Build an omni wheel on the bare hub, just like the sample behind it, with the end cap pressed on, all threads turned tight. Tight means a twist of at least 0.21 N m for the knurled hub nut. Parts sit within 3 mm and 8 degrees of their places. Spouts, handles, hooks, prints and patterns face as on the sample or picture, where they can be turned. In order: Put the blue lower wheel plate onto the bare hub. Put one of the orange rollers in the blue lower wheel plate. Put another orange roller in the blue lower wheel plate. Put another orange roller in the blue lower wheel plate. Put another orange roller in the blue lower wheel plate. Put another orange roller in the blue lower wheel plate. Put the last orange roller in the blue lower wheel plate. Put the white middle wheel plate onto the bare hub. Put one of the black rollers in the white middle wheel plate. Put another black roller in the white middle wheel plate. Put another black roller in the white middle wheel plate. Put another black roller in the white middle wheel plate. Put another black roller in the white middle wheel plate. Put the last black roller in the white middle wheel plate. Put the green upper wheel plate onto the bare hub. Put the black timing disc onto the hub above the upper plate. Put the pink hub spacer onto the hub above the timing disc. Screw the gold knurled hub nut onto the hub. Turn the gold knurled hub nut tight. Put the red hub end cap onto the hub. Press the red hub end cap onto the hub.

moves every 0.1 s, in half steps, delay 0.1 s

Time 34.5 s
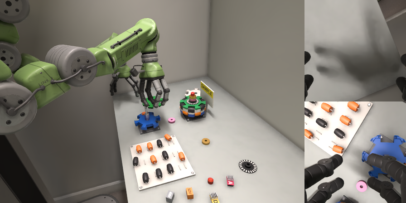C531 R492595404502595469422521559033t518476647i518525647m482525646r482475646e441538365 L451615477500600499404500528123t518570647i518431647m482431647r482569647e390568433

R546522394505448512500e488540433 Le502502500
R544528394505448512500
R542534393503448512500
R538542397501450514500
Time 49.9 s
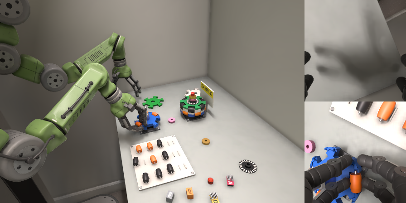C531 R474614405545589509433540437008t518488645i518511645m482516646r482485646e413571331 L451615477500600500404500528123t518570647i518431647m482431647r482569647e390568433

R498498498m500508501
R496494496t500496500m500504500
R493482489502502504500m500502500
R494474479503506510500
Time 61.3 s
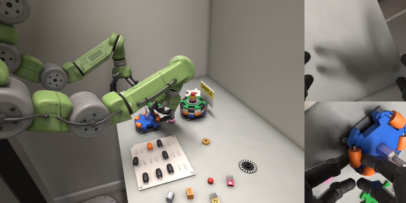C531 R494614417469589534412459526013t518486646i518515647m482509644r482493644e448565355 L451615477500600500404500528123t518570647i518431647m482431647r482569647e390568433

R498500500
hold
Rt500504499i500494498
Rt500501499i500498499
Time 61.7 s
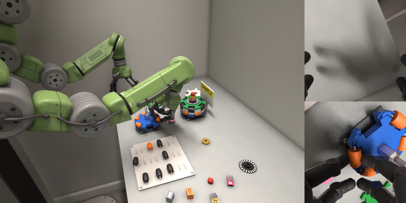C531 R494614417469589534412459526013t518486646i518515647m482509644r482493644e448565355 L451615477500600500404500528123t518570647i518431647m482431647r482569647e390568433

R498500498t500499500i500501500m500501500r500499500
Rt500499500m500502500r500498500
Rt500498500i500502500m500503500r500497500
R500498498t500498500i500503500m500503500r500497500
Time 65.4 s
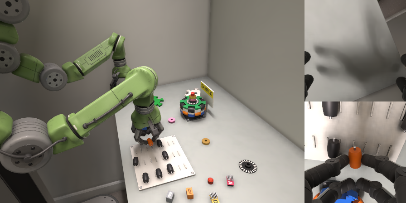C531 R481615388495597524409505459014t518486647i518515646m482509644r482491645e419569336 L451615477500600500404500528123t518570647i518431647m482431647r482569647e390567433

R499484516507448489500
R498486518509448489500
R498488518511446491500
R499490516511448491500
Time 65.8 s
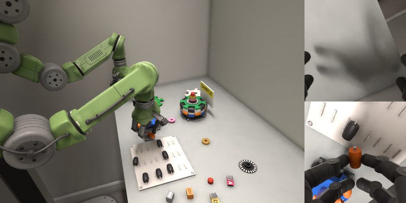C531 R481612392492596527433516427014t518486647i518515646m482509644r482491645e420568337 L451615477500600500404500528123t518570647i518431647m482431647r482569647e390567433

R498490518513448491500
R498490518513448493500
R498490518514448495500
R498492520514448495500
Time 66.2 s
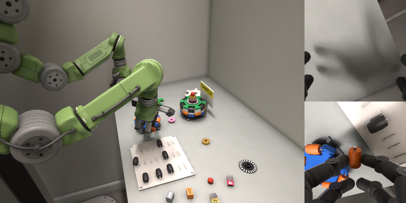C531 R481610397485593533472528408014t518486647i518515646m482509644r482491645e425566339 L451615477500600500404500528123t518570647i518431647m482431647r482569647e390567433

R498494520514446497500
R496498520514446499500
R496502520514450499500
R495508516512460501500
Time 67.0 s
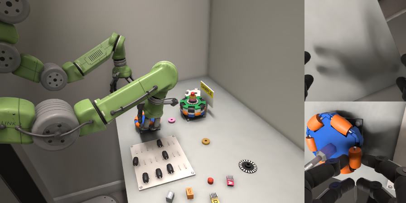C531 R479611403467589533521541411014t518486647i518515646m482509644r482491645e433563344 L451615477500600500404500528123t518570647i518431647m482431647r482569647e390567433

R498500500
hold
R498504500500498500500
R498508500
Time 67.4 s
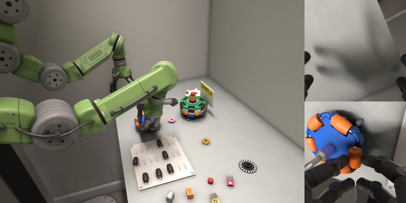C531 R479612403467589533521541411014t518486647i518515646m482509644r482491645e433563344 L451615477500600500404500528123t518570647i518431647m482431647r482569647e390567433

R498510500
R498508500
R498506498
R498502498
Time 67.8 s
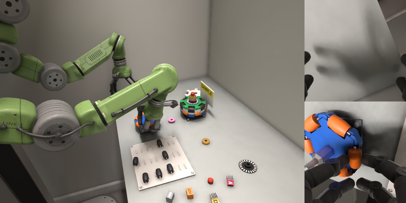C531 R479614403467588533522541411014t518486647i518515646m482509644r482491645e433564344 L451615477500600500404500528123t518570647i518431647m482431647r482569647e390567433

hold
hold
Rt500503499i500497499 L506484499
R498500498t500501500i500499500 L516472501
Rt500499500i500501500m500501500r500499500 L544484504
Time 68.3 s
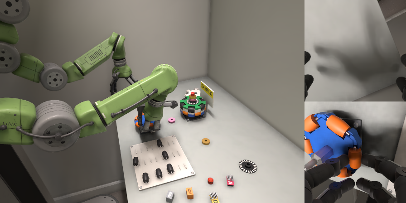C531 R479614403467589533522541411014t518485647i518515646m482509644r482491645e433564344 L452614477500600500404500528123t518570647i518431647m482431647r482569647e391567433

Rt500498500i500502500m500502500r500498500 L566502506
R502498500t500497500i500502500m500503500r500497500 L558514505
R502494498498500498500t500497500i500503500m500504500r500496500 L538518503
R505480488493502491500t500492500i500508500m500512501r500488501 L516512499
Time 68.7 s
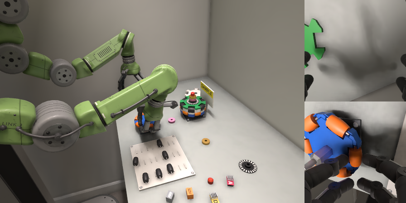C531 R479614403467589533522541411018t518483647i518517647m482510644r482490644e433564344 L463613478499600500404500528123t518570647i518431647m482431647r482569647e400566438

R508464481483502484500i500506500m500512502r500488502
R511458471470504473500m500510502
R515458463461506464500m500506501r500495501
R515460465463506464500i500501500
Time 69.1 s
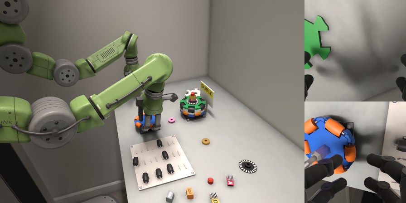C531 R482608399479595522524526407032t518476647i518524647m482521646r482479646e431561344 L465615478500600500404500528123t518569647i518431647m482431647r482569647e401567438

R513470471469504471500r500498500
R508484483482502482500
L500498500
hold
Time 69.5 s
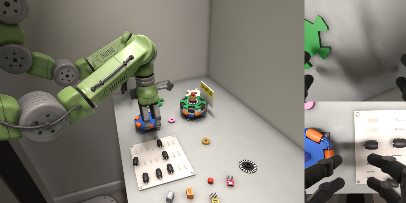C531 R485602393501600500524500403033t518475647i518524647m482524646r482476646e427557344 L465615479500600500404500528123t518569647i518431647m482431647r482569647e401567439

hold
B501499499
B507494491
B518485479
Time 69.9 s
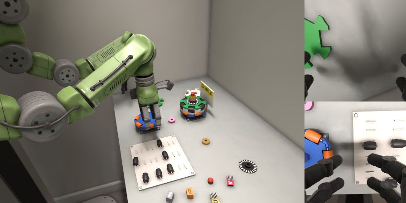C531 R486602391501600500523500403033t518475647i518525647m482524646r482476646e428557343 L467615478500600499404501529123t518570647i518431647m482431647r482569647e403567438

B527477469
B528476467
B521482475
B510492489
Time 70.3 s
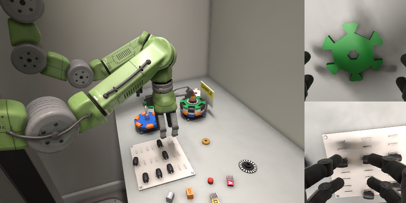C531 R503603375500600501514501401033t518475647i518525647m482524646r482476646e439557333 L492615463499600500407499537123t518569647i518431647m482431647r482569647e422567430

hold
hold
hold
hold
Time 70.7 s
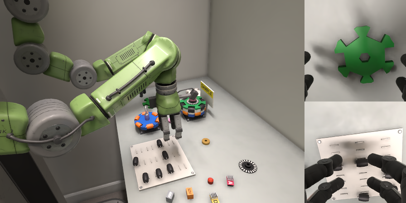C531 R500601376501600500514500401033t518475647i518525647m482524646r482476646e438557333 L489615464501600499407501537123t518569647i518431647m482431647r482569647e422567430

hold
hold
hold
hold
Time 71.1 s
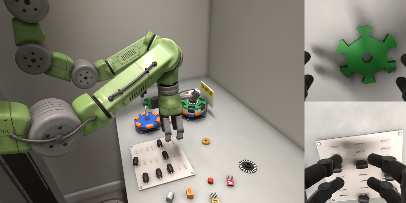C531 R502602375500600500514500401033t518475647i518525647m482524646r482476646e439557333 L491615463500600500407500537123t518569647i518431647m482431647r482569647e423567430

hold
L504482502500510500500
L518468502500524500500
L536466502500544500500
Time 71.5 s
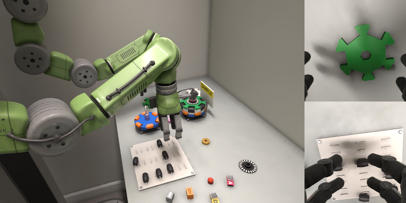C531 R501602376501600500514500401033t518475647i518525647m482524646r482476646e439557333 L492612464500600500411500545123t518569647i518431647m482431647r482569647e424565431

L552474503500560500500
L558478505500566500500
L560482507500566498500
L560484507500566498500
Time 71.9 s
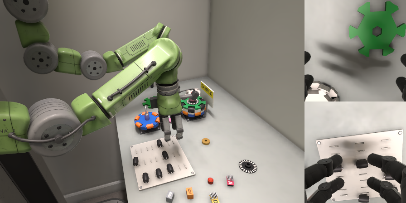C531 R502602376500600500514500401033t518475647i518525647m482524646r482476646e439557333 L505607465499600499442500581123t518569647i518431647m482431647r482569647e435558435

L560486507502566498500
L560490505502566498500
L562492505500568498500
L562496507500568498500
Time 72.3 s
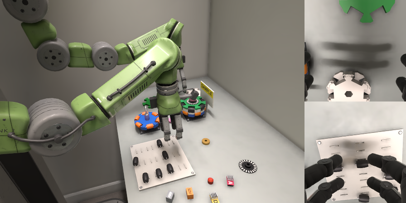C531 R501602376501600500514500401033t518475647i518525647m482524646r482476646e439557333 L517605467499600500482500598123t518569647i518431647m482431647r482569647e444553437

L560500507500566498500
L560506505500566498500
L558512505500566496500
L552524505500566496500
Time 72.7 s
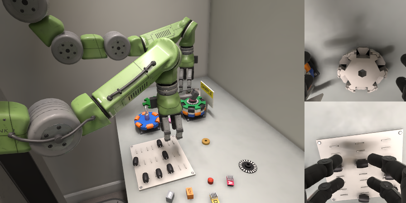C531 R502602376501600500514500401033t518475647i518525647m482524646r482476646e439557333 L531606468499600499533501594123t518569647i518431647m482431647r482569647e457545441

L544534506502564498500
L526538502502548498500
L510538500500530496500
L500524500500514496500
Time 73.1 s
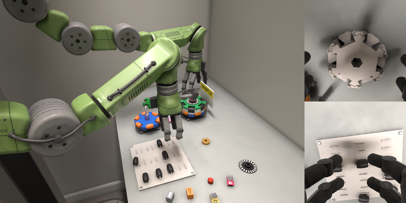C531 R502602376500600500514500401033t518475647i518525647m482524646r482476646e439557333 L539614469499600499568501573123t518569647i518431647m482431647r482569647e467540443

L498506500
hold
L496498498500500500500
hold
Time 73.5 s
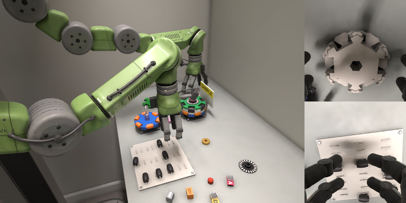C531 R501602376500600500514500401033t518475647i518525647m482524646r482476646e439557333 L539616469500600499571500570123t518569647i518431647m482431647r482569647e467541443

hold
L500518500t500496500i500502500m500502500r500497500
L500534500502500500500t500491500i500507500m500507500r500492500
L500528500t500488500i500511500m500511500r500488500
L500514498t500490500i500510500m500510500r500488500
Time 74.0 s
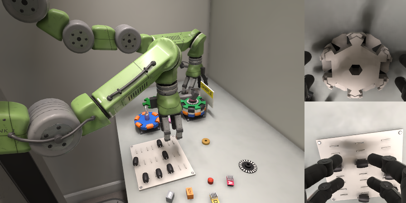C531 R502602376500600500514500401033t518475647i518525647m482524646r482476646e439557333 L539621469500600500571500570112t518563647i518436647m482435647r482564647e468541444

L498504498t500494500i500509500m500510500r500496500
Lt500496500i500503500m500503500r500495500
Lt500505500i500503500m500503500r500495500
Lt500496502i500513501m500512501r500483501
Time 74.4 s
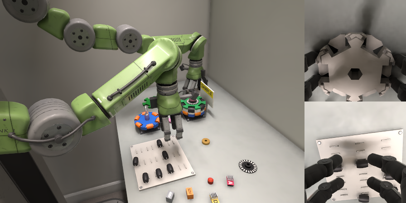C531 R501602376500600500514500401033t518475647i518525647m482524646r482476646e439557333 L540622470500600500571500570099t518557647i518442647m482443647r482557647e468541444

Lt500488502i500525501m500524501r500474500
Lt500485501i500528500m500528500r500470499
L496496498r500470499
L496492498
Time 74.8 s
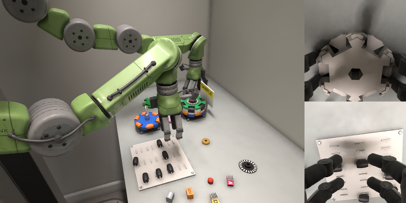C531 R502602376500600500514500401033t518475647i518525647m482524646r482476646e439557333 L539622470500600500571500570096t518557648i518445647m482445647r482556646e468541444

L498486498t500487501
L498478500
L488470502500498500500
L476458500500496500500
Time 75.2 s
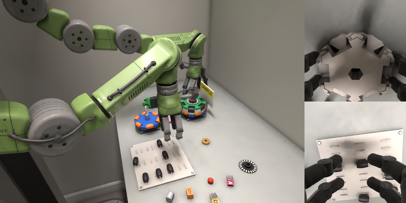C531 R502602376500600500514500401033t518475647i518525647m482524646r482476646e439557333 L539618470500600500571500571096t518557648i518445647m482445647r482556646e467542443

L450450486500490500500
L424446471500484500500
L406450451500482502500
L401452437498480502500
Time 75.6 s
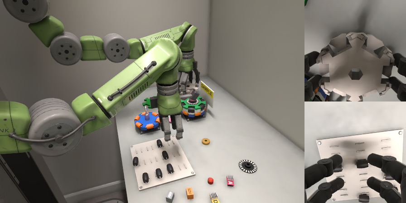C531 R502602376500600500514500401033t518475647i518525647m482524646r482476646e439557333 L524607464501600501563499577096t518557648i518445647m482445647r482556646e451549437

L401458429498480502500
L405462423500480504500
L407466419500478504500
L407468417498478502500
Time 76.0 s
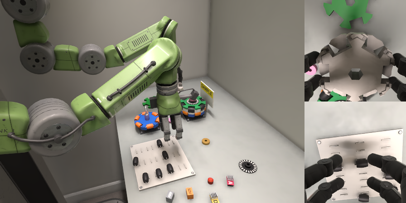C531 R501602376500600500514500401033t518475647i518525647m482524646r482476646e439557333 L504599448501600501550498587096t518557648i518445647m482445647r482556646e430553427

L409472413498480502500
L411476409498480504500
L419482405498480504500
L431488405498480504500
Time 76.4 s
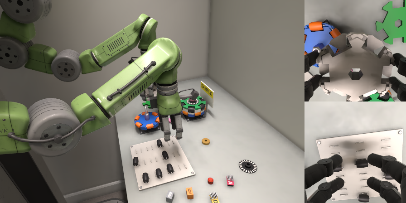C531 R501602376500600500514500401033t518475647i518525647m482524646r482476646e439557333 L485593429502600501536499593096t518557648i518445647m482445647r482556646e411554420

L457502426498486504500
L484514452498492502500
L498514476
L500506492
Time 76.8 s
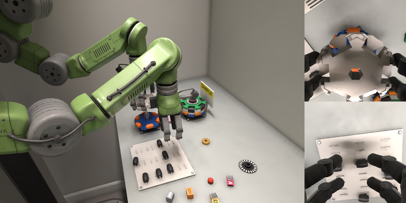C531 R502602376500600500514500401033t518475647i518525647m482524646r482476646e439557333 L480595417501600500529500596096t518557648i518445647m482445647r482556646e406556419

hold
hold
L496500496500498500500
L496504496
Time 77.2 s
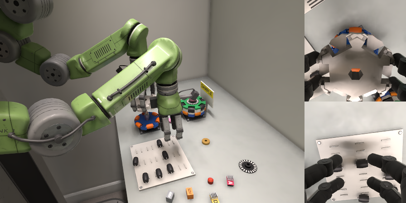C531 R501602376500600500514500401033t518475647i518525647m482524646r482476646e439557333 L480595417500600500529500596096t518557648i518445647m482445647r482556646e406556419

L498510498500498500500
L500516500
L498524500
L498528500
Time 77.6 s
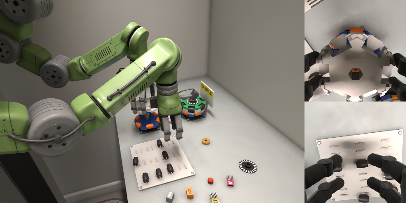C531 R502602376500600500514500401033t518475647i518525647m482524646r482476646e439557333 L480598417500600500528500596096t518557648i518445647m482445647r482556646e406558419

L498526498
L498518498
L498510498
hold
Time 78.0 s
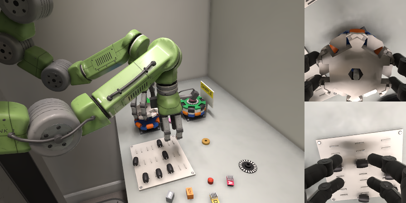C531 R501602376500600500514500401033t518475647i518525647m482524646r482476646e439557333 L479604417500600500528500596096t518557648i518445647m482445647r482556646e405562419

L498498500
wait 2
L498504500
L498508500
L500510500
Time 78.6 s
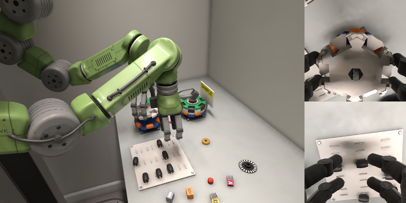C531 R501602376500600500514500401033t518475647i518525647m482524646r482476646e439557333 L479605417500600500528500596096t518557648i518445647m482445647r482556646e405562419

L500512498
L498518498
L498522500
L498524500
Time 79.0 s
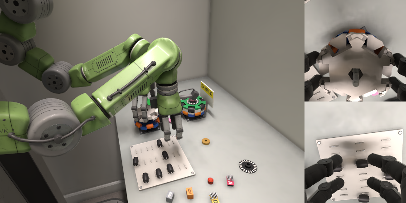C531 R502602376500600500514500401033t518475647i518525647m482524646r482476646e439557333 L480607417500600500528500596096t518557648i518445647m482445647r482556646e405564419

L498522500
L498514500
L498508500
hold
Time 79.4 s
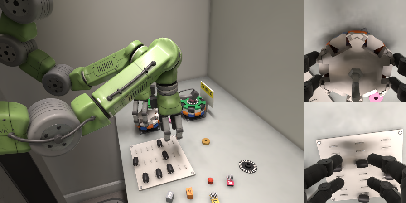C531 R502602376500600500514500401033t518475647i518525647m482524646r482476646e439557333 L480612417500600500528500596096t518557648i518445647m482445647r482556646e404567419

hold
hold
Lt500488502i500525500m500524500
R498490498500506498500 Lt500494501i500512501m500512501r500486501
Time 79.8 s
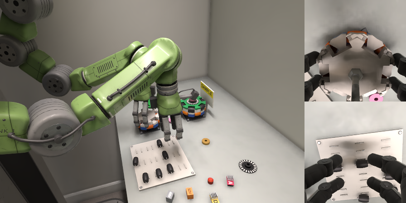C531 R502602376500600500514500401033t518475647i518525647m482524646r482476646e439557333 L480613417500600500528500596096t518557648i518445647m482445647r482556646e404567419

R496486496500514498500 L498496498t500500499i500500501m500500501r500500501
R490494490500530496500 Lt500501499i500499500m500499500r500501500
R488508486500546492500 Lt500502500i500499500m500499500r500501500
R486516486500552490500 Lt500502501i500498500m500498500r500502500
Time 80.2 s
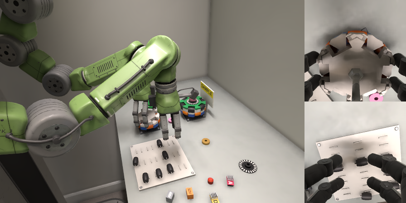C531 R501600375502600500502500400033t518475647i518525647m482524646r482476646e438557332 L480613417500600500528500596099t518558647i518443648m482443648r482558647e404567419

R486516486498554490500 L498496500t500503500i500497500m500497500r500503500
R488516486498554492500 L498478500t500508500i500491500m500491500r500510500
R490516488496554492500 L504462500500496500500t500509499i500490499m500490499r500510500
R490518490496554492500 L538466498500472500500r500507500
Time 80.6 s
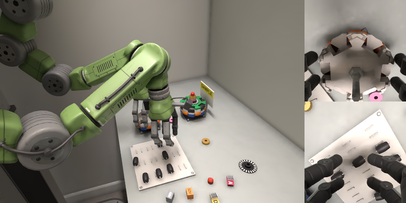C531 R498605371509599496457500410033t518475647i518525647m482524646r482476646e433563329 L480609417500600500527500596111t518565648i518437648m482437648r482565647e405565419

R490518490496552492500 L570480503500448500500i500496499
R492520490494552494500 L560488535500436500500
R494522492494554494500 L529492570500432500500
R492522494492554494500 L489496586500434500500i500499500
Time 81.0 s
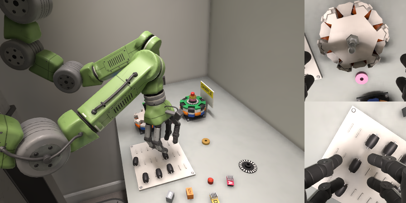C531 R497609369511599488425501434033t518475647i518525647m482524646r482476646e432566329 L491605422500600500489500599122t518569647i518432647m482432647r482569647e418564420

R492520496492552496500 L461500590500434498500
R492520498492552496500 L447504589500434500500e466508508
R496518498494548496500 L445506585502434500500e468502506
R500512498496528498500 L445506583502434500500e470504502
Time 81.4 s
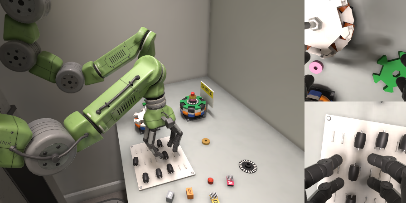C531 R496613368509597479407500464033t518475647i518525647m482524646r482476646e433567331 L485606439500600499447501585123t518569647i518431647m482432647r482569647e413566422

R500504498 L443508581502434502500e476510500
R500498498500502500500 L439510579502434502500
L437512577502432502500
L437512575502434500500
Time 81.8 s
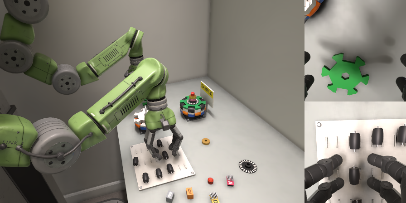C531 R496615367506597476403501477033t518475647i518525647m482524646r482476646e435568332 L471608460500600499409501542123t518569647i518431647m482432647r482569647e406569423

R498500500 L437516575502434500500
L437522573502434502500
L441526567500438502500
L456526548500452502500
